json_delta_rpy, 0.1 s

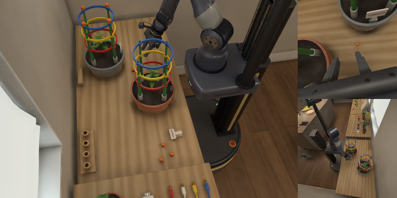R 356 -175 189, 47 7 -88, 14 -99 0, 40. Base. Camera 493 815 1213, -9 -55 -83, -99 17 -1

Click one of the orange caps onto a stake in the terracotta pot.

{"arm": {"position": {"x": 5.0, "y": -3.9, "z": -17.7}, "rotation": {"roll": 0.1, "pitch": -1.2, "yaw": -2.2}}}
